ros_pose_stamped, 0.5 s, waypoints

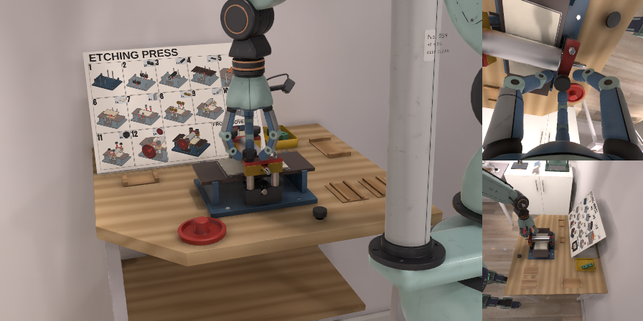R 361 265 126, 0 0 -100, -96 28 0, 37, tips 0 -26 147, 23 13 147, -23 13 147. Base. Camera -558 561 482, 89 -27 -36, -30 -95 -2
pose: {position: {x: 0.3606, y: 0.2654, z: 0.1258}, orientation: {x: 0.599, y: -0.801, z: 0.001, w: 0.001}}
gripper: {position: 0.0373}
thumb: {thumb_x: 0.0000, thumb_y: -0.0264, thumb_z: 0.1466}
index: {index_x: 0.0235, index_y: 0.0134, index_z: 0.1468}
middle: {middle_x: -0.0230, middle_y: 0.0132, middle_z: 0.1466}
base: {forward: 0.0000, left: 0.0000, turn_left: 0.000}

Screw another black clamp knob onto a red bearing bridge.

pose: {position: {x: 0.3609, y: 0.2656, z: 0.1230}, orientation: {x: 0.851, y: -0.526, z: 0.001, w: 0.001}}
gripper: {position: 0.0100}
thumb: {thumb_x: 0.0000, thumb_y: -0.0187, thumb_z: 0.1456}
index: {index_x: 0.0142, index_y: 0.0088, index_z: 0.1449}
middle: {middle_x: -0.0156, middle_y: 0.0095, middle_z: 0.1446}
base: {forward: -0.0002, left: -0.0001, turn_left: 0.000}
